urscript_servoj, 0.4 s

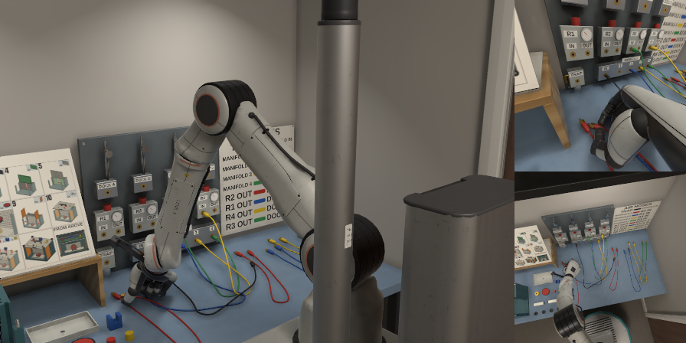R joints -12 42 112 53 -31 30, 732 102 -2, 40 35 -85, 66 -75 0, 0, tips 25 51 153, 26 78 156, 9 62 97, -14 57 87, -30 57 78. Torso joints 579. Base. Camera -507 652 689, 75 -61 -25, -63 -77 -1
servoj([-0.2101, 0.7416, 1.9622, 0.9203, -0.5418, 0.5269])
rq_move(255)
set_thumb([0.025, 0.051, 0.153])
set_index([0.026, 0.078, 0.156])
set_middle([0.009, 0.062, 0.097])
set_ring([-0.014, 0.057, 0.087])
set_little([-0.030, 0.057, 0.078])
set_torso([0.579])
set_base([0.000, 0.000, 0.0000])

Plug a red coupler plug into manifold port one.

servoj([-0.2101, 0.7441, 1.9619, 0.9174, -0.5421, 0.5310])
set_thumb([0.026, 0.062, 0.149])
set_index([0.028, 0.067, 0.151])
set_middle([0.009, 0.062, 0.091])
set_ring([-0.014, 0.058, 0.081])
set_little([-0.030, 0.058, 0.074])
